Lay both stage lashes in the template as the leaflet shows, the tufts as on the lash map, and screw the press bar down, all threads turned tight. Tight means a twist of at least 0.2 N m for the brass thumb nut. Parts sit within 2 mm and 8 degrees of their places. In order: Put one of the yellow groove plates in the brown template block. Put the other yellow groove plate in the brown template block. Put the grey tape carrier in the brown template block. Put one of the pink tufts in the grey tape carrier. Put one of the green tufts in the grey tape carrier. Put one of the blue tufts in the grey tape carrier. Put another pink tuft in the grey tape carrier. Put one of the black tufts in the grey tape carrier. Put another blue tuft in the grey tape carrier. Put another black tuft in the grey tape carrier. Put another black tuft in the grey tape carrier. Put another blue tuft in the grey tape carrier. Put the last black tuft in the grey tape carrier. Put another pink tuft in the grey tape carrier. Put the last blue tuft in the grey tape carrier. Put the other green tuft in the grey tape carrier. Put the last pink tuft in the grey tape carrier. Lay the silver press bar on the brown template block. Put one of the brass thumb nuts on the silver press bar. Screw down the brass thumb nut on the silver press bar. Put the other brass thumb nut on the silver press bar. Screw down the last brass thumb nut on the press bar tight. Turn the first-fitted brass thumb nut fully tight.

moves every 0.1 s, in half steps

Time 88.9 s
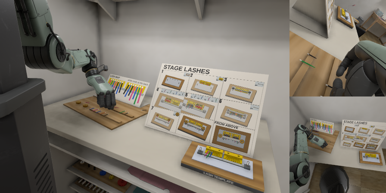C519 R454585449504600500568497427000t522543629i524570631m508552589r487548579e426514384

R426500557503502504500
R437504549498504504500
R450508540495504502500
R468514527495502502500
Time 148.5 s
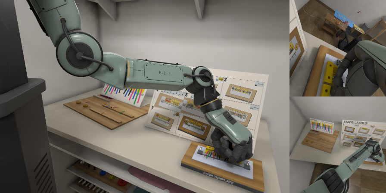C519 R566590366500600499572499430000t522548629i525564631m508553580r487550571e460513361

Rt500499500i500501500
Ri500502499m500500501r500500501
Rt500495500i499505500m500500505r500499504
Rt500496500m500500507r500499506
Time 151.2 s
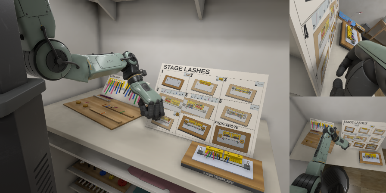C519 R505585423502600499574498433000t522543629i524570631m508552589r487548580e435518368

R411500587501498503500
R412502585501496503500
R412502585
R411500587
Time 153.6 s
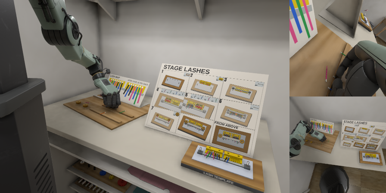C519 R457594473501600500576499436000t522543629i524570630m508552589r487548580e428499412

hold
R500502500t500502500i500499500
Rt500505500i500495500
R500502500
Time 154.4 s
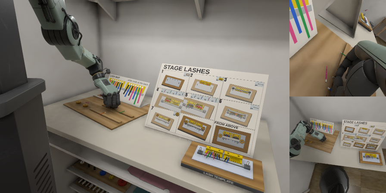C519 R457594473501600500576499435000t522548629i525565630m508552589r487548580e428499412

Rm500500496r500500496
Rt500503499i500497499
Rt500503499m500500496r500500497
Rm500500496r500500497
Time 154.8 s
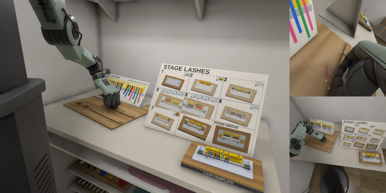C519 R457595473501600500576499436000t522547628i525564630m508552584r487549575e428499412

R500498500r500501497
R500482500m500501497
R505466496r500501498
R523464476
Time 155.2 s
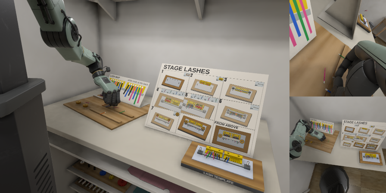C519 R457591472501600500576499436000t522547629i525564630m508553580r487550572e428502409

R542468457
R563478438498500499500
R580486422
R587492414499498497500
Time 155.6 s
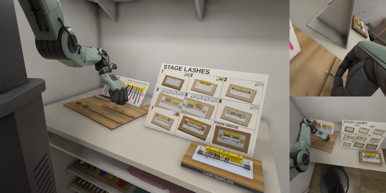C519 R471585459500600499576499436000t522547628i525564630m508553580r487550571e432510393

R588492412
R588492410497500496500
R590492411497500496500
R589494413498498495500
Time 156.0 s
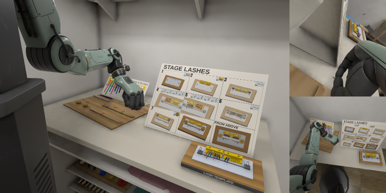C519 R490583440501600499577498436000t522547628i525564630m508553580r487550571e435516377

R588494412
R588496410497500496500
R588498410497500496500
R589500413498498495500
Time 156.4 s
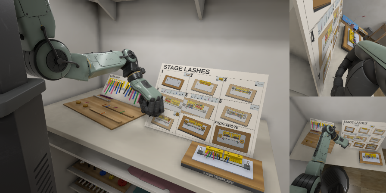C519 R510582421502600498578497437000t522547628i525564630m508553580r487550571e435518366

R589500413
R588500410496500494500
R588500410
R588500412
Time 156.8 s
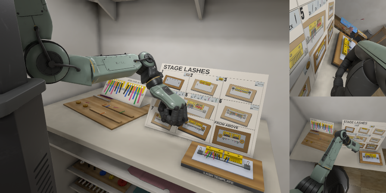C519 R530583401504600497578495438000t522547628i525564630m508553580r487550571e437518362

R589498413498498495500
R589500413
R588500412
R583498417497500496500
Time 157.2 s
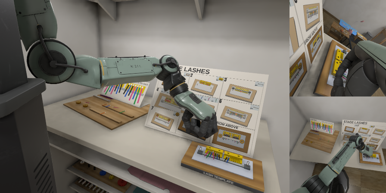C519 R550583382505600497579494438000t522547628i525564630m508553580r487550571e444518360

R576498426
R566500437497500496500
R554502447
R536510465
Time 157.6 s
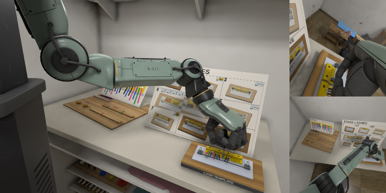C519 R564583368506600496579493439000t522547628i525564630m508553580r487550571e453516360

R520516479
R509514491499500497500
R504504497
hold
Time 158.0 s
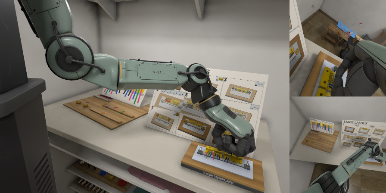C519 R567585365507600496579492439000t522547628i525564630m508553580r487550571e455515360

hold
R500508500501498498500
R500516500
R500518500501498498500
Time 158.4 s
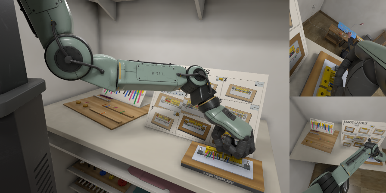C519 R567587365508600496579492439000t522547628i525564630m508553580r487550571e455515359

R502514501
R500512500
R500508500
R499504502
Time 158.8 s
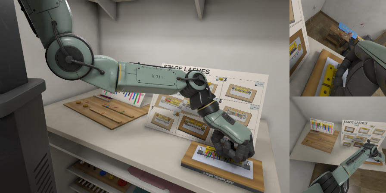C519 R568590365508600496579491440000t522547628i525564630m508553580r487550571e455515359

hold
hold
hold
Rt500502499i500499500
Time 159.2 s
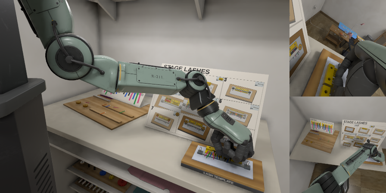C519 R568590365509600496579491440000t522547628i525564630m508553580r487550571e455515360

Rt500499500i500499500
Ri500501500
Rt500497500i499504500m500500503r500499503
Rt500497500i499505500m500498505r500499505
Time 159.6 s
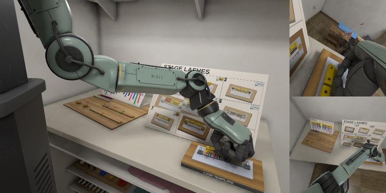C519 R568590365509600497579491440000t522545629i525567631m508553582r487549573e455515360

Rt500497500r500499506
Ri500502500m500499504r500500505
Rr500500503
Rm500500503r500500502
Rm500500503
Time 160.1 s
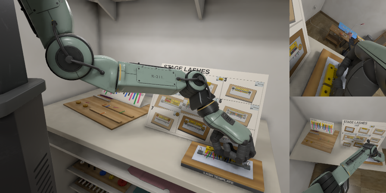C519 R568590365508600497579491440000t522543629i525570631m508551588r487549579e455515360

Rm500501502
Rm500501502
R500490500
R500474500501498498500
R490458506501492498500
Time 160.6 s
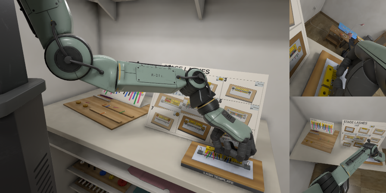C519 R568587365509600497580491440000t522543629i525570631m508552590r487549580e454515359

R474446516500482500500
R448454532501472503500
R421474549501462503500
R406492560502456501500
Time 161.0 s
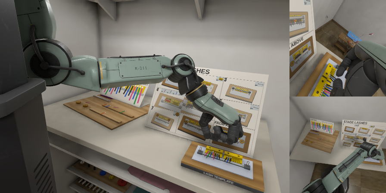C519 R557578372509600499590492458000t522543629i525570631m508552590r487549580e440518356

R403498563502450501500
R406500562502448501500
R412500558503448504500
R417500556503446504500
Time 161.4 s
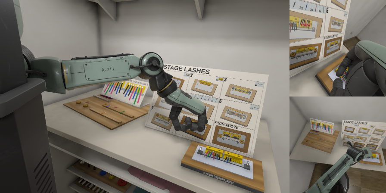C519 R536577386508600502600492495000t522543629i525570631m508552590r487549580e421520349

R421500554503446504500
R423500550503446504500
R425500549504446502500
R427500550504448502500
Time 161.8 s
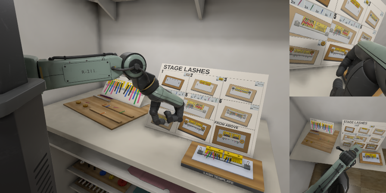C519 R519577397505600505593493535000t522543629i525570631m508552590r487549580e410518345

R427500550503448504500
R432502553500446504500
R439502558500446504500
R446502567503446504500
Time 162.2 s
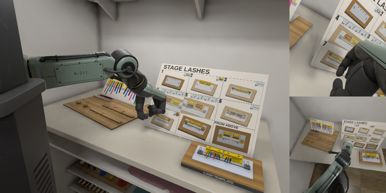C519 R503577409501600506572495569000t522543629i525570631m508552590r487549580e408518342

R452502572503448504500
R457502575500448504500
R460500578500446504500
R459502580503446504500
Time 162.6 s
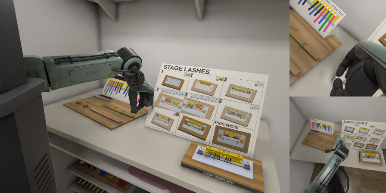C519 R493577426498600505539497592000t522543629i525570631m508552590r487549580e416519345

R459502580503448504500
R458502582500448504500
R456500585498446504500
R454500589499446502500
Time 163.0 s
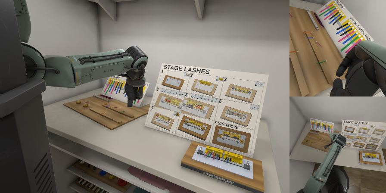C519 R484577444495600502499498600000t522543629i525570631m508552590r487549580e429520354

R452502594501448503500
R450502598500448504500
R448500601501450503500
R449502600501454503500
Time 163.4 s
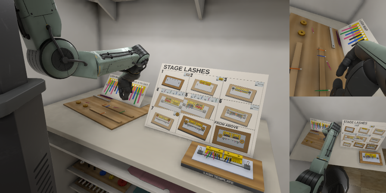C519 R472578465494600499461498592000t522543629i525570631m508552590r487549580e441516371

R452508590499462502500
R463520569500470500500
R475536544502478501500
R488542523501486503500
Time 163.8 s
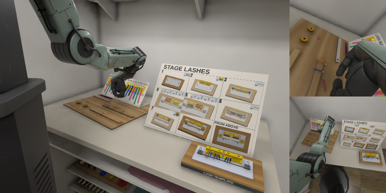C519 R464583480494600496440499580000t522543629i525570631m508552590r487549580e447510388

R496536507
R500522500502498501500
R500510500
R500502500
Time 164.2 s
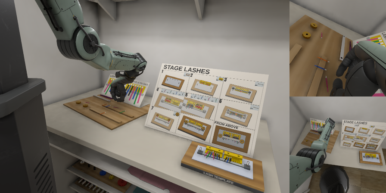C519 R464588481493600496437498578000t522543629i525570631m508552590r487549580e449508392

hold
hold
Rt500497500i499504500
Rt500493500i499507500
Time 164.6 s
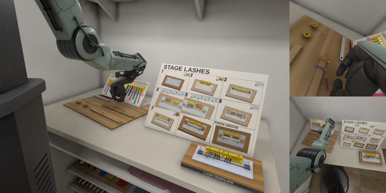C519 R464588481493600497437498578001t522541629i524572631m508552590r487549580e449508391

Rt501491500i499509500
hold
Rt500497500
hold
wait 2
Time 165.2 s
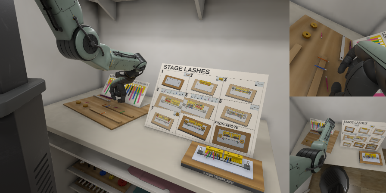C519 R464588481493600497437498578013t522534628i523579631m508552590r487549580e449509391

R496510495502496496500
R491522491505490494500
R488524489508488493500
R489520490507490495500
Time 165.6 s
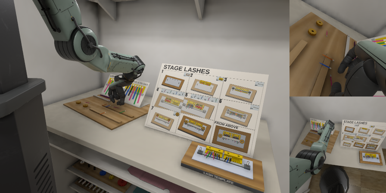C519 R462592480497600500432498574013t522534628i523579631m508552590r487549580e448510390

R494518495505494496500
R496518498
R498516499500500500500
R500510500
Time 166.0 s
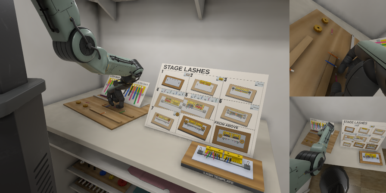C519 R461596479499600502430498572013t522534628i523579631m508552590r487549580e447510389

R500506500
hold
hold
Rt500501500i500498500
Rt500505500i500495500
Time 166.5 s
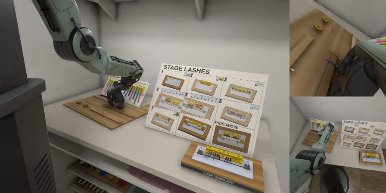C519 R461596479499600502430498572013t522534628i523579630m508552590r487549580e448510390

hold
Ri500495500
Ri500495500
Rt500501500i501495500
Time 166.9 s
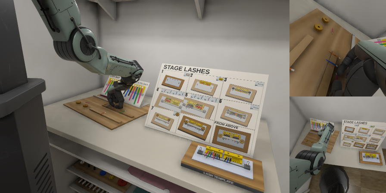C519 R461596479499600502430498572005t522539628i524573630m508552590r487549580e448510390

Rt500501500i501495500
Rt500502500i500495500
Rt500503500i500495500
Rt500504500i500495500
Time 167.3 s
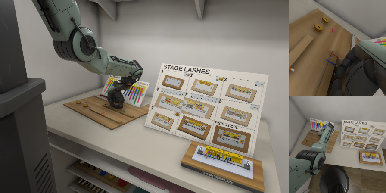C519 R461596479499600502430498572000t522541629i525567630m508552590r487549580e448510390

Rt500504500i501495500
Rt500504500
Rt500504500
Rt500504500
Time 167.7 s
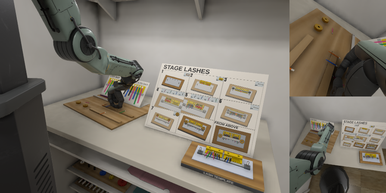C519 R461596479499600502430498572000t522545629i526563630m508552590r487549580e448510390

Rt500505500
R500500500t500501499
Rt500502498i500497498m500500497r500500498
Rm500499496r500500496
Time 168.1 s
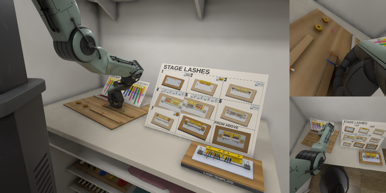C519 R461596479499600502430498572000t522547629i525563631m508552589r487549579e448510390

hold
Rt501503499m500500496r500500496
Rm500500496r500500497
Rr500501497
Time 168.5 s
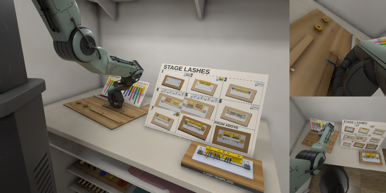C519 R461596479499600502430498572000t522547629i525563630m509552584r487549574e448510390

Rm500501497r500501498
R500496500
R500482500500502500500
R503466495500504500500
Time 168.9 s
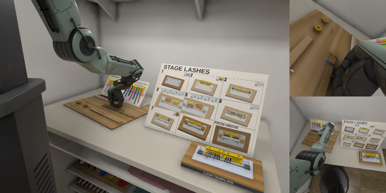C519 R462595479499600502431498572000t522547629i525563630m509553581r487550572e447510389

R515456476500512500500
R528454458502522501500
R545464433502534501500
R563478413502544501500
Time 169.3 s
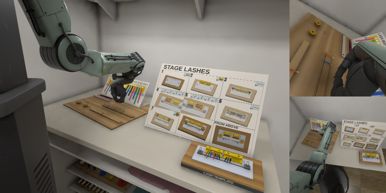C519 R468585470499600503444497583000t522547629i525563630m509553581r487550572e442515376

R566488406503550499500
R562490410503552499500
R556492416503552499500
R556492421502552496500
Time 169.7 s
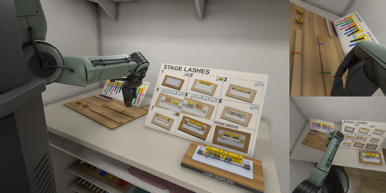C519 R482582451500600507480493598000t522547629i525563630m509553581r487550572e432519358

R554492424502552496500
R552492425502552496500
R549494426500552496500
R547492430500552496500
